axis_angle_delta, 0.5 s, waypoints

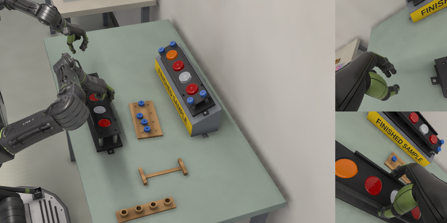R 442 0 86, 0 -1 -100, 100 -1 0, 81, tips 15 0 125, 24 95 126, 6 96 125, -10 43 56, -22 42 51. L 432 283 135, 0 0 -100, -94 -34 0, 24, tips 15 -27 124, 24 -67 125, 6 -67 125, -10 -40 66, -21 -39 59. Base. Camera 211 -1257 1261, 28 66 -70, 94 -35 5

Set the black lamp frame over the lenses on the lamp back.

right position: 0.0 0.0 -1.2; gripper: 6.6; thumb: 0.1 2.2 0.0; index: 0.0 -1.3 0.1; middle: 0.0 -1.0 0.0; ring: 0.0 0.0 0.0; little: 0.0 0.0 0.0
left position: 0.1 0.0 0.0; gripper: 2.5; thumb: -0.1 0.1 -0.1; index: 0.0 0.0 0.1; middle: 0.0 0.0 0.0; ring: 0.0 0.0 0.0; little: 0.0 0.0 0.0
base: 0.0 -0.1 0.0
